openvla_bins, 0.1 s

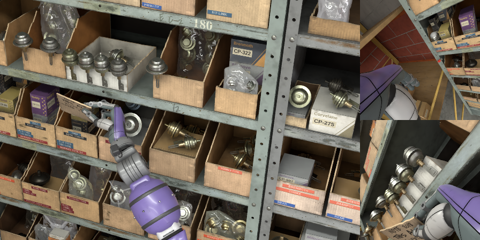R -251 -30 1637, -89 -34 29, 43 -81 38, 0, tips 14 40 124, 25 51 125, 4 54 125, -10 43 56. L -595 76 1477, -3 85 52, 41 48 -77, 96, tips 15 12 123, 21 -106 124, 4 -106 125, -13 -107 122. Camera 1028, 3 -85 -52

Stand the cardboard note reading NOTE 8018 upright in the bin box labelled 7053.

128 128 131 129 129 130 0 128 128 128 128 128 128 128 128 128 128 128 128 128 128 128 128 128 128 255 128 128 128 128 128 128 128 128 128 128 128 128
